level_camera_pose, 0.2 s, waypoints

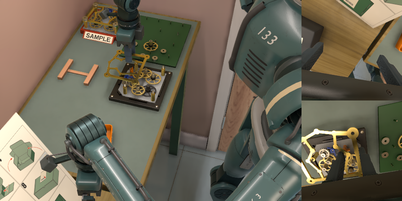R -54 852 990, 3 100 -1, 25 0 97, 29. L -112 803 464, 0 100 0, 3 0 100, 110. Base. Camera 940, 1 73 68, 100 -1 0
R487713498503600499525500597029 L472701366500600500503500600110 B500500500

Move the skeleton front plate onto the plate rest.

R474713501502600499525500597000
